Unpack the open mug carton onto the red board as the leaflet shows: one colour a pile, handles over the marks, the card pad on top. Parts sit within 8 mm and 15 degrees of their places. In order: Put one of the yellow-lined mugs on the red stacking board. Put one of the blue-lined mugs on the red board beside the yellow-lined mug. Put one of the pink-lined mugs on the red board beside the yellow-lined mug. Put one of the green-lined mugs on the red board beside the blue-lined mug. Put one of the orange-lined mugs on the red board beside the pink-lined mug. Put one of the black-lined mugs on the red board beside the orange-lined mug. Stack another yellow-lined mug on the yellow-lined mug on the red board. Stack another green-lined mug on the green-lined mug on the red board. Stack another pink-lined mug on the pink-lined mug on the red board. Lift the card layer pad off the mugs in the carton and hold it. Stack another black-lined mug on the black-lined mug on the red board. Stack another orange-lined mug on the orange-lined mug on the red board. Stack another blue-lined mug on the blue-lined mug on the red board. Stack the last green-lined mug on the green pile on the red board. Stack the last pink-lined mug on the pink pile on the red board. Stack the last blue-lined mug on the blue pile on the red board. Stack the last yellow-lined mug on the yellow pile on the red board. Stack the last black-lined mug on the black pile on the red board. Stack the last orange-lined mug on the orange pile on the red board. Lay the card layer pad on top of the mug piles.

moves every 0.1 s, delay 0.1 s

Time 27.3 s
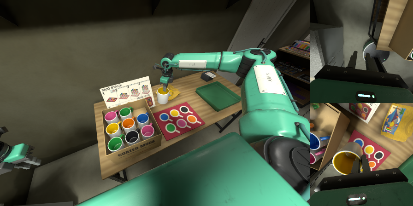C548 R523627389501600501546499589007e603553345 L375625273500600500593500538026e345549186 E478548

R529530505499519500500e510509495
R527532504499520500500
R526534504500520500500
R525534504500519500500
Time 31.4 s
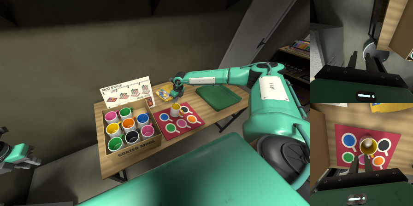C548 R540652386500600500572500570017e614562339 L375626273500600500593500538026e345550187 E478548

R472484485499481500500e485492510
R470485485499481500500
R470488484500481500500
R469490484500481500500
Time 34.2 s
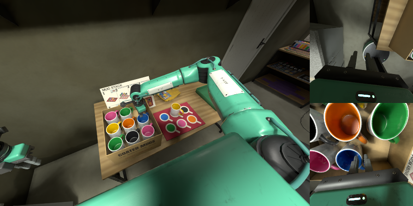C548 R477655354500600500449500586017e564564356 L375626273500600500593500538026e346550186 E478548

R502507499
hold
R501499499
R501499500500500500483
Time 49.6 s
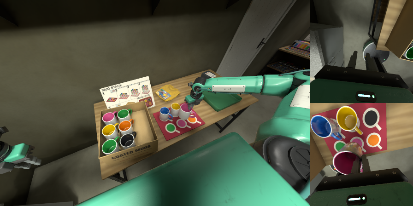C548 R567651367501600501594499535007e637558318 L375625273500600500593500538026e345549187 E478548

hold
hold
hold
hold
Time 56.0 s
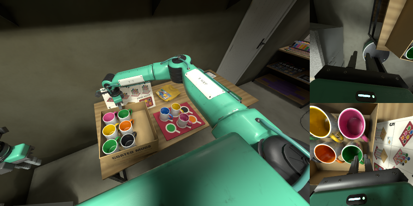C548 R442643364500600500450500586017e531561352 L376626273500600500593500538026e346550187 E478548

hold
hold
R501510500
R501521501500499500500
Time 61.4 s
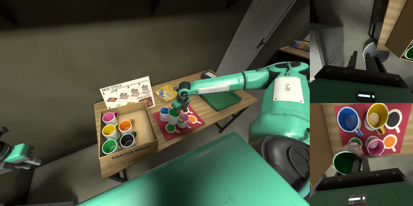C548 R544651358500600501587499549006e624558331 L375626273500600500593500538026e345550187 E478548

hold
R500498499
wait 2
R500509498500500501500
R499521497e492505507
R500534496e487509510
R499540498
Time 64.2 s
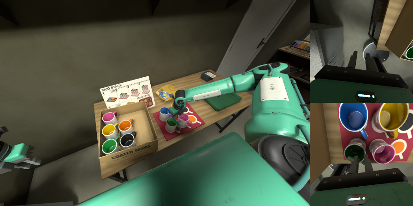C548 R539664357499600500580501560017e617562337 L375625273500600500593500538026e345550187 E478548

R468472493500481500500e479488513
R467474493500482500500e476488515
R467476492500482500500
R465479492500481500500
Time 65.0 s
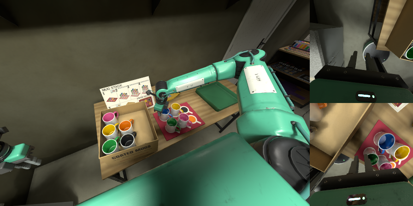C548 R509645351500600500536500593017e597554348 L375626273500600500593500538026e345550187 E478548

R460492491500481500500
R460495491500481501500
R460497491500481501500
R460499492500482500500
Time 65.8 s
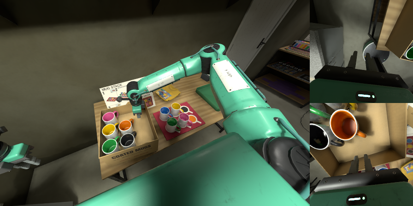C548 R475643344501600499481501598017e562553356 L375625273500600500593500538026e346551186 E478548

R460501492500482501500
R461500492500482501500
R463499492500482500500
R470499493500486500500
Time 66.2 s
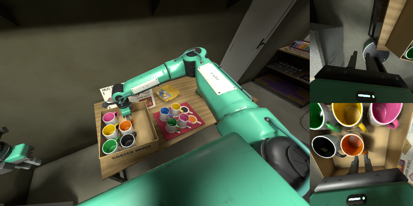C548 R457644341500600499456501590017e545555355 L375626273500600500593500538026e346550187 E478548

R479500495501490501500
R491500498501495501500
R499499499500498501500
hold
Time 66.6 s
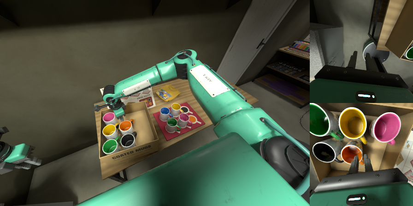C548 R449644340500600500445501583017e536557353 L376626273500600500593500538026e346550187 E478548

R501499499500500500500
hold
R501501499
R502510500
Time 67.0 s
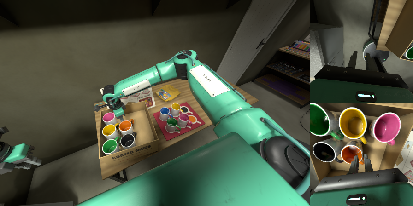C548 R449644340500600499444501583017e536557353 L376626273500600500593500538026e346550187 E478548

R502520501
R502526501501501500500
R502527500
R501523499
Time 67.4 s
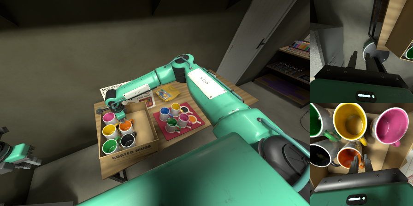C548 R449653340501600500445500584017e535561353 L376626273500600500593500538026e346550187 E478548

R501516499
R501507499
hold
R502499499
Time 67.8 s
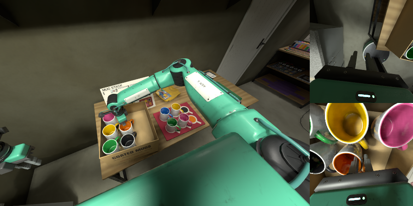C548 R449659340501600500445500584017e533566352 L376626273500600500593500538026e346550187 E478548

R502499500500500501483
hold
hold
hold
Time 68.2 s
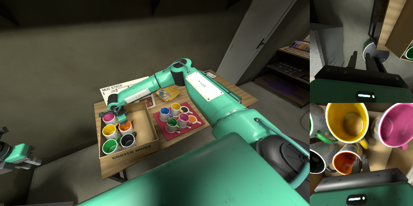C548 R449659340500600500445500584006e534566353 L376626273500600500593500538026e346550187 E478548

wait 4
R502500500
hold
hold
R502491500
R502481500501499500500
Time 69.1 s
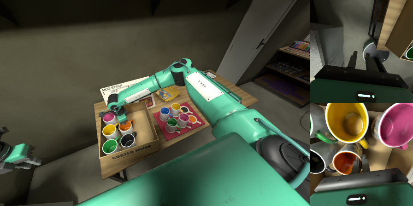C548 R450658340500600500445500584006e534566353 L376626273500600500593500538026e346550187 E478548

R501467499e501478501 Le500497503
R501456498
R501449499
R502448499500501500500
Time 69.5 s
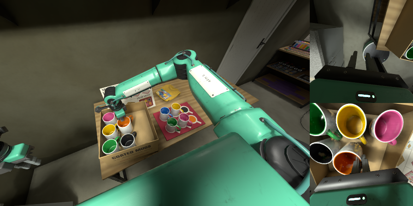C548 R450646340500600501444499583006e536557353 L376625273500600500593500538026e346549186 E478548

R507455501500504500500
R514462503500507500500
R528472507499511500500
R542480511500514500500
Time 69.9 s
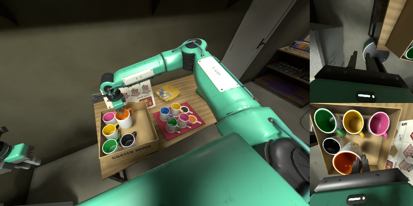C548 R453626341500600501451499587006e541547354 L376625273500600500593500538026e346549187 E478548

R551489513500516500500e546489502
R554495513499516500500
R554497513499516499500
R554498513500516499500
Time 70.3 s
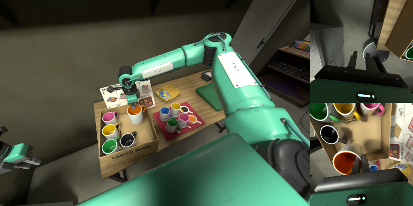C548 R474622347499600501472499596006e561542354 L376625273500600500593500538026e346549187 E478548

R553499514500516500500
R553499514500517500500e550499490
R554498514499517499500e550498487
R554498514499516499500e547501485
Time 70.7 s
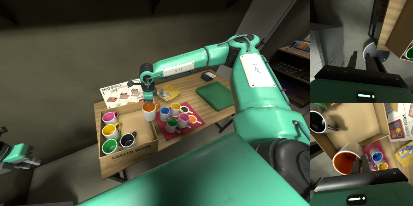C548 R496622353500600501496499600006e583542351 L375625273500600500593500538026e346549186 E478548

R554499514500516500500e547504482
R554500514500516500500e548505479
R554502513500517500500e546508477
R554505513499517500500e542509476
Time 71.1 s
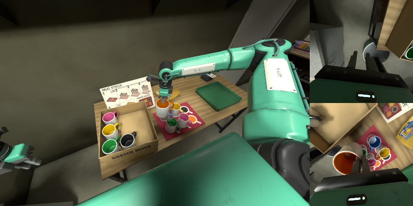C548 R518623359500600501520499598006e604543343 L375626273500600500593500538026e345549187 E478548

R553509513499516500500e537511476
R551512513500516500500e533510476
R550516513500517499500
R549518513500517500500
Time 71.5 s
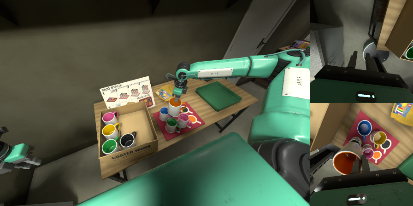C548 R537627364500600500540500591006e622548333 L375626273500600500593500538026e345549187 E478548

R549520512500516500500
R549519512500516500500
R549519512500516500500
R548520512500516500500
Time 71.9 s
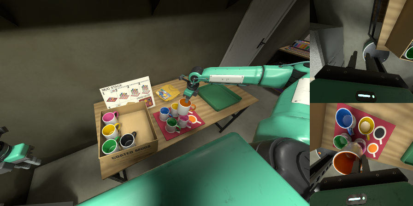C548 R561637371501600500564499577006e633553322 L375625273500600500593500538026e345549187 E478548

R548520512500516500500
R547519511500516500500e510504485
R544517511500515500500
R540515510500514500500
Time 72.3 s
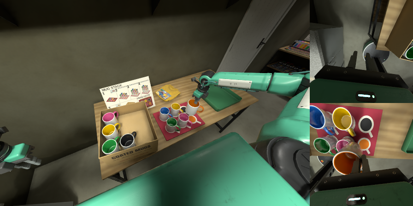C548 R581646376501600500580499560006e640557314 L375626273500600500593500538026e345549187 E478548

R531512507500511500500
R521507504500507500500
R510502501500503500500
R503499499
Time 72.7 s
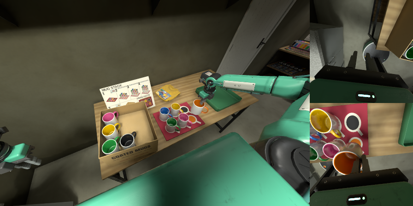C548 R592651379501600500588499548006e642559310 L375626273500600500593500538026e345549187 E478548

hold
hold
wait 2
R498498498
hold
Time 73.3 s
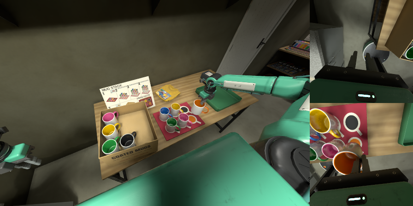C548 R593652380501600500588499548006e642559310 L375626273500600500593500538026e345549187 E478548

R499497499499500501500
hold
R500498499
R500500498
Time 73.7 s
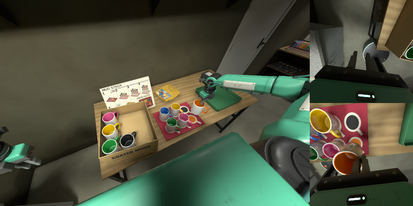C548 R593652380500600499588500548006e642559310 L375626273500600500593500538026e345549187 E478548

R500508498501500500500
R500519498
R499532498
R499540499500500501500
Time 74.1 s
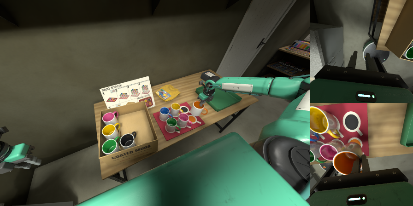C548 R593658379501600500588499548006e641559312 L375626273500600500593500538026e345549187 E478548

R499542499
R500537498
R500528498
R500518498
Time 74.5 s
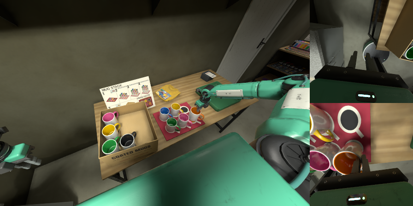C548 R593675379500600500588499548006e636563318 L375626273500600500593500538026e345549187 E478548

R499511498
R500508499500500500511
R499504499
hold
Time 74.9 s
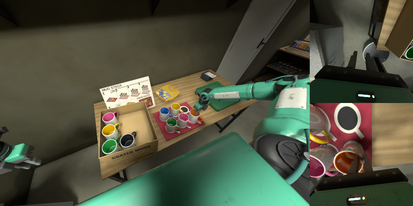C548 R593681379500600500588499548017e634565321 L375626273500600500593500538026e345549187 E478548

hold
hold
R501499499
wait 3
R500489499
R500477499
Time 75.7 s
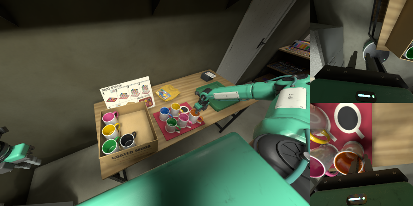C548 R593681379500600500588500548017e633565321 L375626273500600500593500538026e345549187 E478548

R497468497500498501500
R491466494500495500500
R478468489500490500500
R465472483500486500500
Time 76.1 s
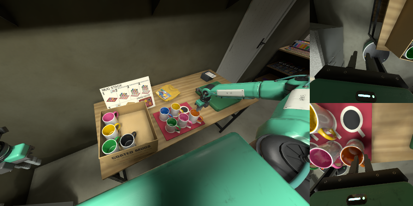C548 R592671378500600500587500549017e638562316 L375626273500600500593500538026e345549187 E478548

R457478479500484500500
R454482478500484500500e491495512
R453484477500484500500e487494516 Le500502502
R452485477500484500500
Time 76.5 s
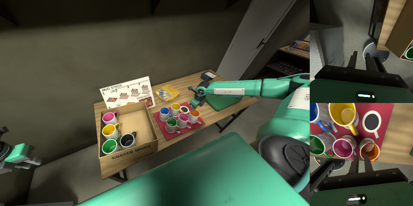C548 R574660371500600501573500568017e637561318 L375626273500600500593500538026e345549187 E478548

R453485477500483500500
R453485477499483500500
R453486477499484500500
R452485477500484500500e472495526
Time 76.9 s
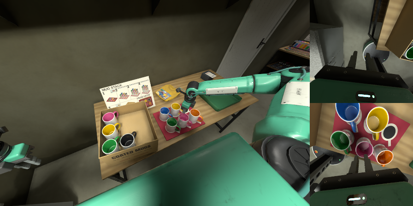C548 R554653361500600501554500584017e630559325 L375625273500600500593500538026e345550187 E478548

R453485477500484500500e469492527
R453486477500484500500e467493527
R452487477500483501500e462494527
R452488476500483501500
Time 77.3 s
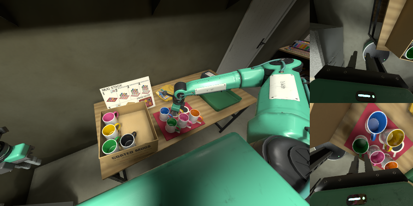C548 R534648352500600500533499594017e618556336 L375626273500600500593500538026e345549187 E478548

R452490477500484500500
R452493476499484500500
R451494476499484501500e450498522
R452495476500484501500e447498519
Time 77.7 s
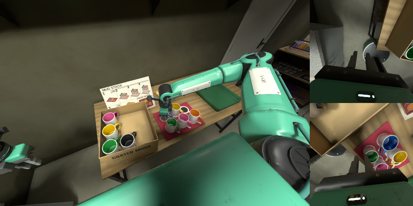C548 R513644342500600500509500600017e600555347 L375626273500600500593500538026e345550187 E478548

R452497476500483500500e445499517 Le500500503
R452498476500483500500e444501514
R452499477500484501500e444502510
R452501476500484501500
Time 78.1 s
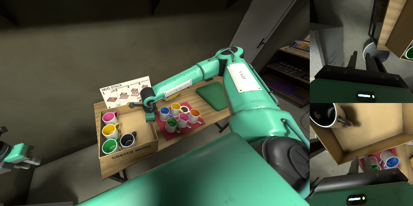C548 R492642333500600500484500599017e577554354 L375626273500600500593500538026e346549187 E478548

R452501476500484500500
R453500477500484500500
R456500478500485501500
R461499480500486501500
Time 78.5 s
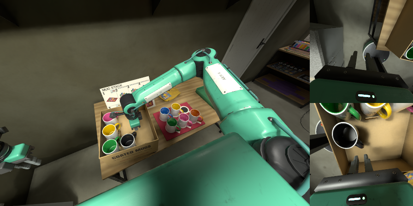C548 R472643323501600500461500592017e552556356 L375626273500600500593500538026e346550187 E478548

R471500485500489501500
R480500490500493501500e475499495
R491499494e486500497
Re496499499
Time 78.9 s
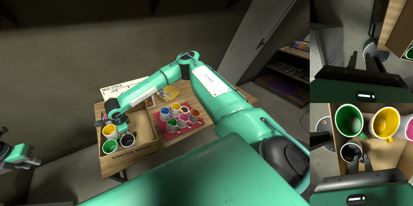C548 R458644317500600500447500585017e538558354 L376626273500600500593500538026e346549187 E478548

hold
hold
R501499499500499500500
hold
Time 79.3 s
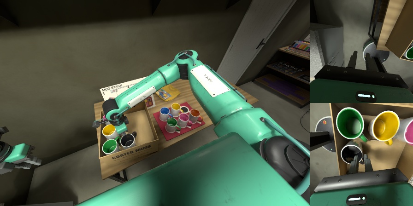C548 R457643316499600500446500584017e537557354 L376626273500600500593500538026e346549187 E478548

R501505500
R502515501
R502524501
R502527501
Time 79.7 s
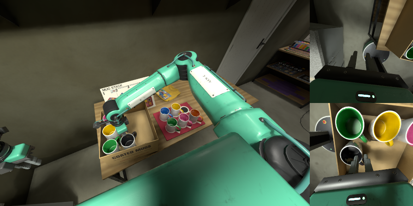C548 R457646316500600500446500584017e536559354 L376626273500600500593500538026e346549187 E478548

R501525500
R501519500
R502512500
hold
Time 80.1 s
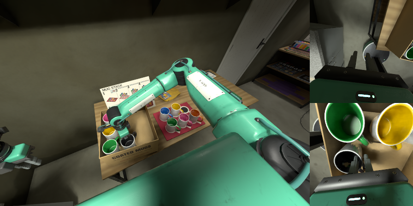C548 R457657317500600500446500584017e535566353 L376626273500600500593500538026e346549187 E478548

R501500499
hold
R501499499500500500483
hold
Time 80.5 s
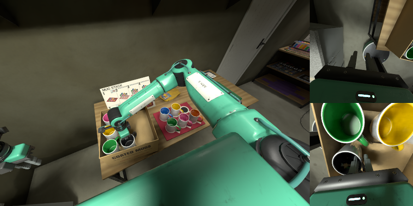C548 R457658317500600500446500584017e535567353 L376626273500600500593500538026e346549187 E478548

hold
hold
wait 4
R502500500
R503500500
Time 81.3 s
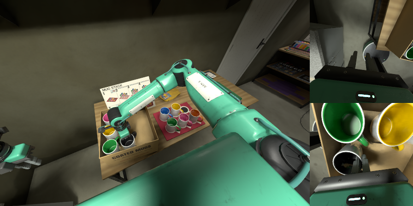C548 R457658317500600499446501584007e535567353 L376626273500600500593500538026e346549187 E478548

R503500500501500500500
hold
hold
R502491499
R502479499
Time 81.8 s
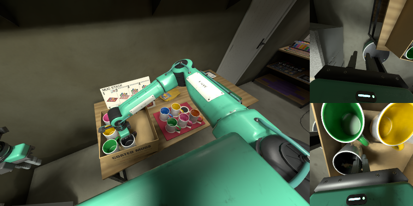C548 R458658317500600499446501584007e536567353 L376626273500600500593500538026e346549187 E478548

R501464499501500500500
R501454500
R502449499
R503449500e506471500
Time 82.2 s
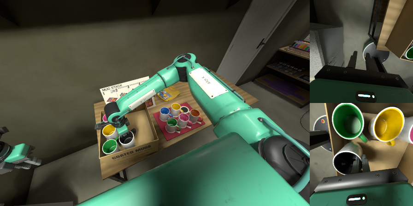C548 R458648317500600501446499584007e537559353 L376626273500600500593500538026e346549187 E478548

R507455503500503500500e510473500
R514464509500508500500e518478501
R527475518500512500500e533484503
R538483526500514500500
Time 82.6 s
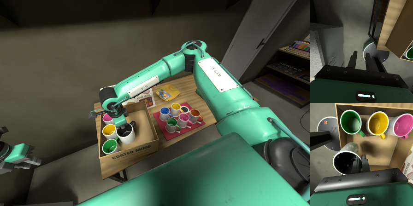C548 R460627319500600501450499587007e543547354 L376626273500600500593500538026e346549187 E478548

R545490531499516500500
R547495532499516500500
R546498531500516500500
R545498531500516499500e549499494
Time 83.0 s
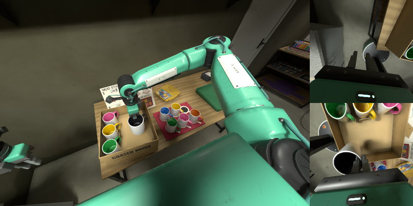C548 R477622331500600500471500596007e564545355 L376625273500600500593500538026e346549187 E478548

R545498531500516499500e547497491
R546498532500516500500
R547498532500516500500
R547498532500516500500
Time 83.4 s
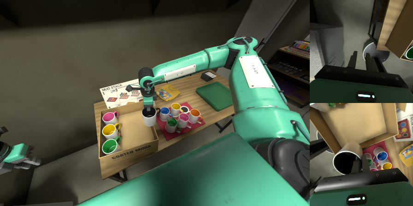C548 R496622345500600501494499600007e586544351 L375625273500600500593500538026e346550186 E478548

R546499532500516500500
R546499532500516500500e536503483
R546501531500516500500e532503483
R545503531500516500500e530505483
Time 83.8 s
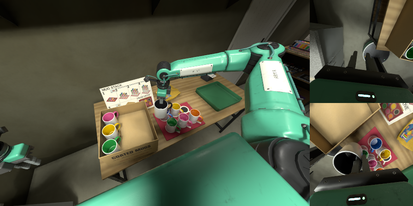C548 R515622359500600501518499598007e604546344 L375625273500600500593500538026e345550186 E478548

R545508530499516500500e526506484
R544511530500516500500
R543515530500516500500
R542518529500516500500
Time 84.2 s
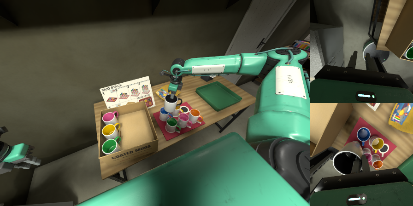C548 R534626372500600500541500591007e617549336 L375625273500600500593500538026e345550186 E478548

R542519529500516500500
R542520528500516500500
R541520528500516500500e505505496
R540519528500516500500
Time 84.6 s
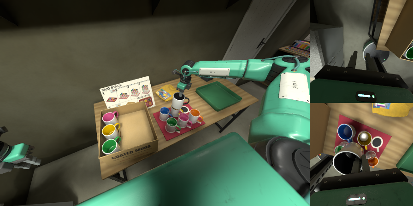C548 R551635385500600500561500579007e623554332 L375625273500600500593500538026e345550186 E478548

R541519529500516500500
R541520528500516500500
R538519526500515500500
R533516523500513500500
